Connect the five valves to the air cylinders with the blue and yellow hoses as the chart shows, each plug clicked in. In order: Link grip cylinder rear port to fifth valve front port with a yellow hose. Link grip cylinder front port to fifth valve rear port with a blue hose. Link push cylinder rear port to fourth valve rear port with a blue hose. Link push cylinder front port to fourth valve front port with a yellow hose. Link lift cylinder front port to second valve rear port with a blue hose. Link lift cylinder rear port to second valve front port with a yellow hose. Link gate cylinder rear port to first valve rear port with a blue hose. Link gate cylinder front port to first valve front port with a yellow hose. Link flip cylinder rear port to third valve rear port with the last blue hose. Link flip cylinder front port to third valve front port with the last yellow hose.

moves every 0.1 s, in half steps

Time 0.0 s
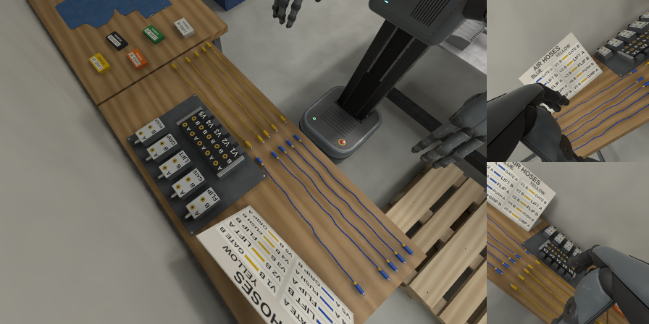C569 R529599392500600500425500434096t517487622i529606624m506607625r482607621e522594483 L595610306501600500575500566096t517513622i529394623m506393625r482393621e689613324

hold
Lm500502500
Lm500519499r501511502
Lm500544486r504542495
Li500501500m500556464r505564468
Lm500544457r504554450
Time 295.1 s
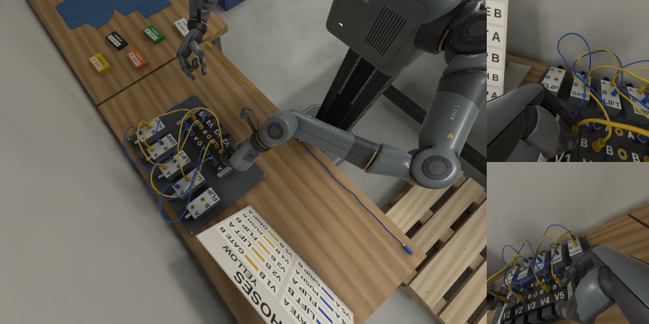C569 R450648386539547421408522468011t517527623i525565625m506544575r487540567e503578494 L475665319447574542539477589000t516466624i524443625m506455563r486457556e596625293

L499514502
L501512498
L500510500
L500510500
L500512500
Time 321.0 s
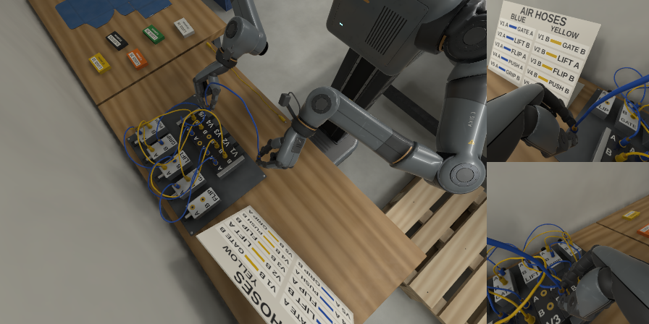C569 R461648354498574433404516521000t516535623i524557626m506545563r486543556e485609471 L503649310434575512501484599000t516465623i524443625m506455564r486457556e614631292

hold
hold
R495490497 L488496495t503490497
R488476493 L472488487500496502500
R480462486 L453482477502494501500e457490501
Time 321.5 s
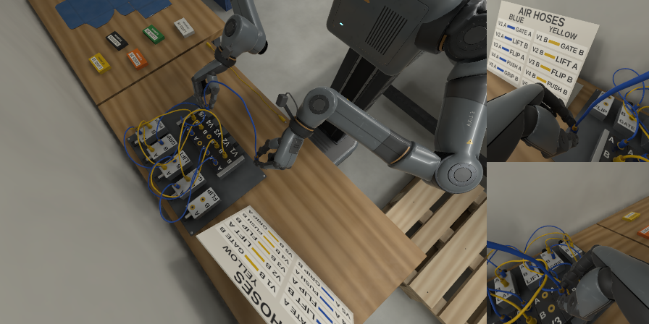C569 R460645353498574433403516521000t516535623i524557626m506545563r486543556e485609471 L500648309434574512500484599000t517465623i524443625m506455564r486457556e611631292

R473452484 L439478470502492500500e445484502
R466446482 L429476464502490500500e434482507
R458444480 L422474462504486499500t503488497i499512496
R447458478 L417474459506482499500t503486496i499514495
R435480479 L417476457506478500500t503484495i498516494
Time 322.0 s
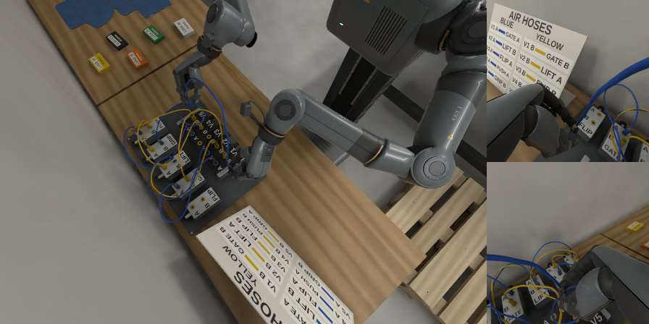C569 R450632348498574433403516521000t516535623i524557626m506545563r486543556e482605465 L481642298434575507488481597000t516465624i524443625m506455564r486457556e593626295

R422498478e491498471 L418484453506476500500t504482494i499518492e419470529
R414508477t504511497i499486495 L421490448506478500500t504480493i498520491e423468532
R411512475t504514496i499484494m500500501 L426502443504480501500t505479492i498521490e430468534
R414518477t504516495i498482492 L431518441502484500500
R431514480t504518494i498481492 L447540454502488500500
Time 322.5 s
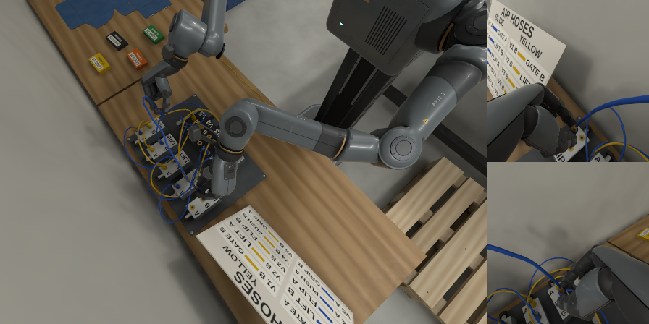C569 R428634341498574433403516521000t516534623i524556626m506545563r486543556e479606455 L460641284433575498471476593000t515464623i524443625m506455564r486457556e573618304

R460508488t504520493i498479490 L470568472
R483502496t505523491i498478489 L488578486499496502500
Rt505519493i498481491 L500574494
Rt506513497i499487495m500500499 L502558500
Rt506510498i499489496 L502544501500500500500e503512503
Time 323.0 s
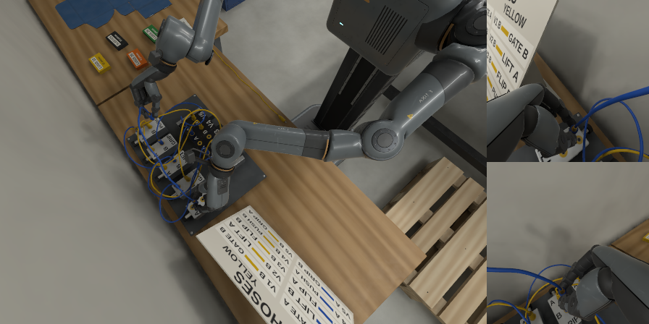C569 R422635340498574433403516521000t515535623i524556625m506545564r486543556e479607452 L456658279433574496467476591000t515464623i524443625m506455564r486457556e569623310

Rt505511497 L500526502
hold
hold
Lt507480493
L500500500
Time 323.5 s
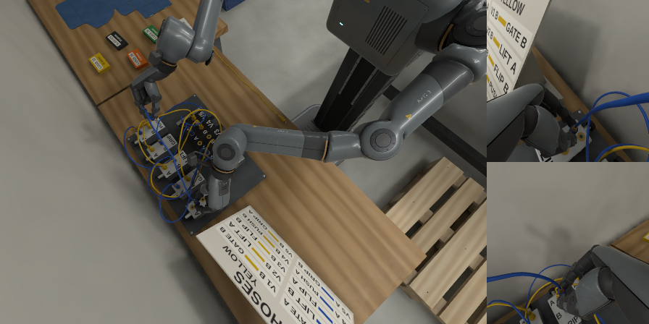C569 R422635340497574433403516521000t517534624i524557626m506545563r486543556e479607452 L456661279433574496467476591000t515464623i524443625m506455564r486457556e569624310

hold
hold
Lt507487496i499514494
Lt506491497i499510496
L495502497
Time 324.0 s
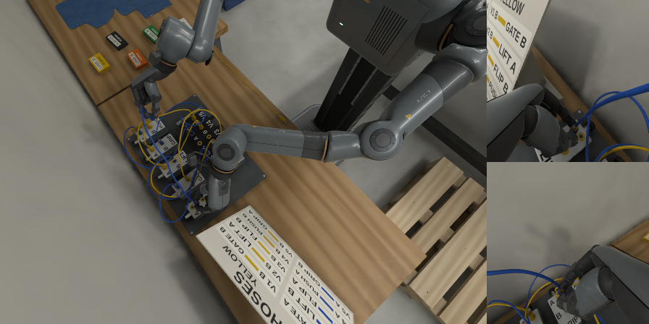C569 R422635340497574433403516521000t517534624i524557626m506545563r486543556e479607452 L455662279433574496467476591000t517465624i524443625m506455564r486457556e569624310

L484510494502500501500
L477516491505500503500t503490497
L475516492507500502500t503489497i499511496
L482514492t503486496i499513495
L489510497t503484495i499515493
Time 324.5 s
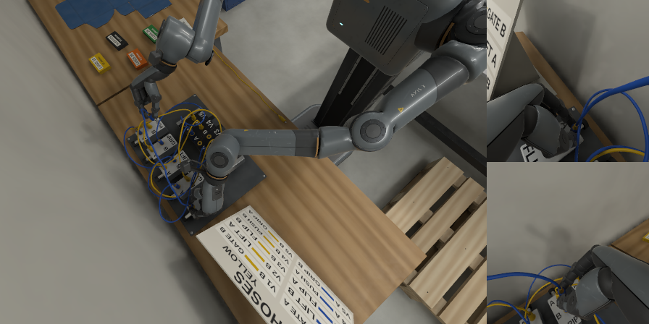C569 R422635340497574433403516521000t517534624i524557626m506545563r486543556e479607452 L450665277432573499468472590000t518466624i524443625m506455564r486457556e564622315

L496512499t500486496i499513495
L500512500t500490497i499510496
L502512500
L500510500
L500512500t503488496i499512495
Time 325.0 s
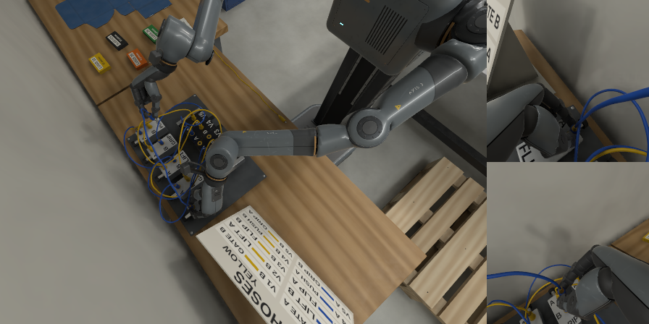C569 R422635340497574433403516521000t517534624i524557626m506545563r486543556e479607452 L449667277432573499468472590000t515465623i524443625m506455564r486457556e563622317

L500514500502500500500t503486496i499514495
L500516500t503483495i499516494
Rt502512497i499489496 L502518500t504481494i499517493
L502518500t504479492i499519491
Lt504478492
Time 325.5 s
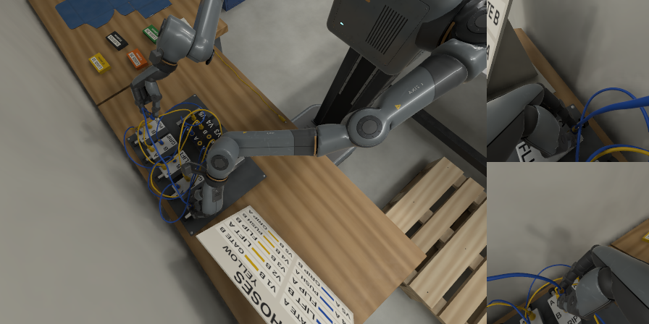C569 R422634340497574433403515521000t516534624i524557626m506545563r486543556e479607452 L450668277431573499468471590000t515465624i524444625m506455564r486457556e563623317

L500516498
Lt505478492
hold
hold
hold
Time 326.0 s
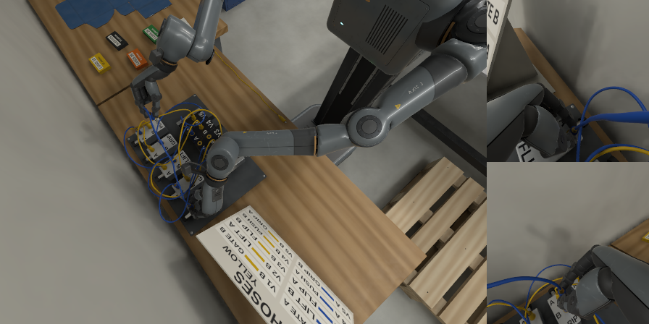C569 R422634340497574433403515521000t516534624i524557626m506545563r486543556e479607452 L449668277431573499468471590000t514465623i524445624m506455564r486457556e563623317

hold
hold
hold
L501518496
L500520494
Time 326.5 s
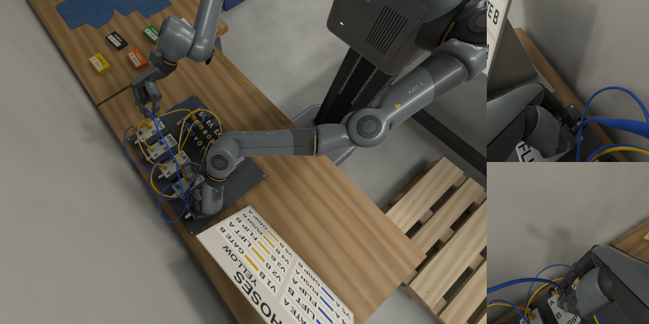C569 R422634340497574433403515521000t516534624i524557626m506545563r486543556e479607452 L449668277431573499469471590000t514465623i524445624m506455564r486457556e563623317

L500522494
L500524494
L500526494
L501526496
L501528496t507478492
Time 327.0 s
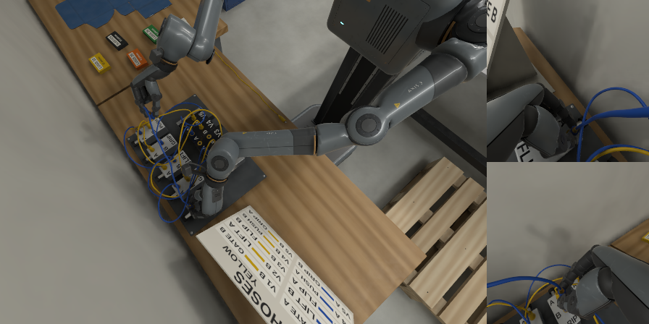C569 R423634340497574433403515521000t516534624i524557626m506545563r486543556e479607452 L449668277431572499469471591000t514466623i524446624m506455564r486457556e562623318

L502530493
Lt505478492
L501524496
hold
hold
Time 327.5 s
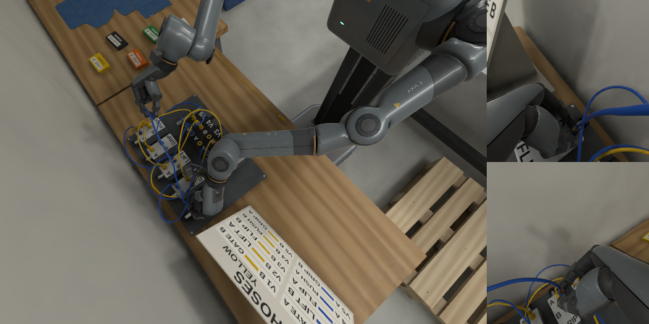C569 R423634340497574433403515521000t516534624i524557626m506545563r486543556e479607452 L449670277431572499469471590000t513466623i524446624m506455564r486457556e562623318

hold
L501514496
L501504496
L501498496
L501494496t505483494i499513494
L501494496t502494499i499505499
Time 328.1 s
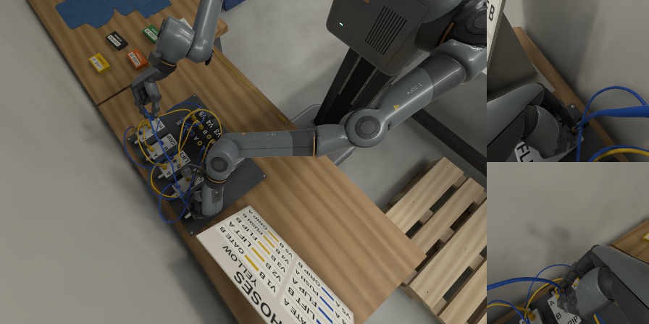C569 R422635340497574433403516521000t516534624i524557626m506545563r486543556e479607452 L449669277432573500468471590000t512466623i524446624m506455564r486457556e563623318

Lt501501500i500499500
Lt501501500i500499500
Lt501502500i500498500
Lt501502500i500498500
Lt502504500i500494500m500500502r500501502
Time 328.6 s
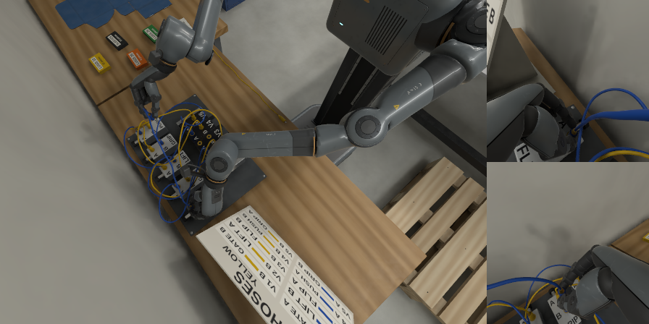C569 R422635340497574433403516521000t516534624i524557626m506545563r486543556e479607452 L449669276432573499468471590004t512470624i524443624m506455564r486457556e562622318

Lt504505499i501493500m500501506r500501505
Lt505504500m500500506r500501505
Lt503501500i500496501m500500506r500501505
L500500502m500500506r500501505
Re503522495 Li500498500r500501504
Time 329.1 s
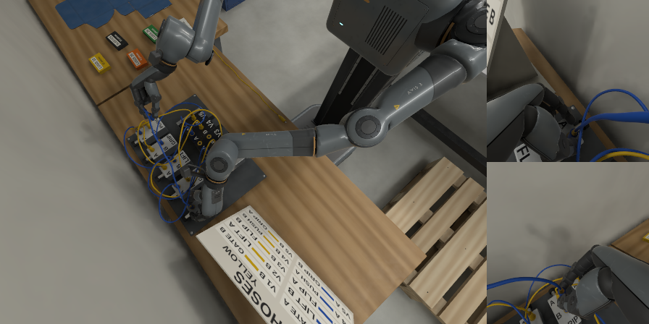C569 R422635340497574433403516521000t516534624i524557626m506545563r486543556e479607452 L449668276432573499468471590011t516474624i525436625m506456571r487459563e563622318

Re509554487 Lt500499500i500499500r500501504
Re514568482
Rt503513496i499488496m500500501e517566477 Lm500500501
R500502500t503512496i499489496e520564472
R500502502t504513496i499488496e523564467
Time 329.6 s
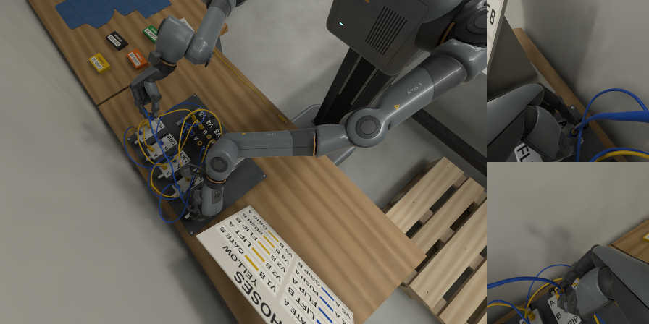C569 R422635340498574433403516520000t516535624i524557626m506545563r486543556e483623447 L449668276432573499468471590011t517473624i525435625m506456575r487460567e563622318

R500502502500502500500t504514495i499485494e526562463
Rt503511497i499488496e528560458
Rt504513496i499486495e533556452
R502502500502502500500t504515495i499484494e529540460 L506494500
R502502500500506500500t504517494i499482492e514518476 L517484502
